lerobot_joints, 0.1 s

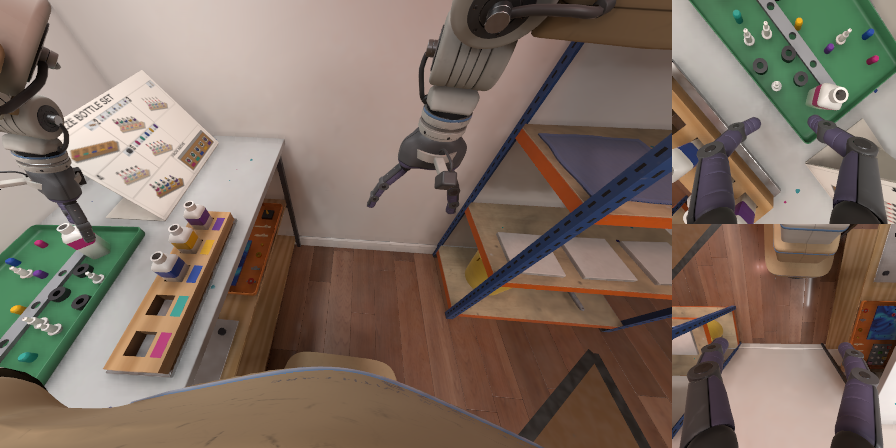R joints 121 5 -102 84 -84 30 78, 397 -100 1067, 0 0 -100, 0 100 0, 126, tips 0 -74 146, 0 74 147. L joints 118 4 119 89 39 40 44, 325 588 992, -25 26 -93, 53 84 10, 55, tips 0 36 146, 0 -35 146. Torso joints 515. Base. Camera 96 10 1377, 61 7 -79, 11 -99 0
{"right_j1.pos": 120.9, "right_j2.pos": 5.0, "right_j3.pos": -102.4, "right_j4.pos": 84.3, "right_j5.pos": -83.8, "right_j6.pos": 30.4, "right_j7.pos": 77.7, "right_grip.pos": 100, "right_thumb_x.pos": 0.0, "right_thumb_y.pos": -74.4, "right_thumb_z.pos": 146.1, "right_index_x.pos": 0.0, "right_index_y.pos": 73.7, "right_index_z.pos": 146.7, "left_j1.pos": 118.0, "left_j2.pos": 3.5, "left_j3.pos": 119.0, "left_j4.pos": 88.8, "left_j5.pos": 38.6, "left_j6.pos": 39.8, "left_j7.pos": 44.5, "left_grip.pos": 43, "left_thumb_x.pos": 0.0, "left_thumb_y.pos": 36.1, "left_thumb_z.pos": 145.6, "left_index_x.pos": 0.0, "left_index_y.pos": -35.3, "left_index_z.pos": 146.4, "t1.pos": 514.8, "forward.pos": 0.0, "left.pos": 0.0, "turn_left.pos": 0.0}

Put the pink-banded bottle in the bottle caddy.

{"right_j1.pos": 120.9, "right_j2.pos": 4.9, "right_j3.pos": -102.4, "right_j4.pos": 84.2, "right_j5.pos": -83.8, "right_j6.pos": 30.4, "right_j7.pos": 77.6, "right_grip.pos": 100, "right_thumb_x.pos": 0.0, "right_thumb_y.pos": -74.4, "right_thumb_z.pos": 146.1, "right_index_x.pos": 0.0, "right_index_y.pos": 73.6, "right_index_z.pos": 146.8, "left_j1.pos": 111.3, "left_j2.pos": 9.9, "left_j3.pos": 117.4, "left_j4.pos": 74.1, "left_j5.pos": 38.7, "left_j6.pos": 44.8, "left_j7.pos": 38.7, "left_grip.pos": 44, "left_thumb_x.pos": 0.0, "left_thumb_y.pos": 35.5, "left_thumb_z.pos": 145.7, "left_index_x.pos": 0.0, "left_index_y.pos": -35.7, "left_index_z.pos": 146.4, "t1.pos": 514.8, "forward.pos": -0.1, "left.pos": 0.1, "turn_left.pos": 0.0}
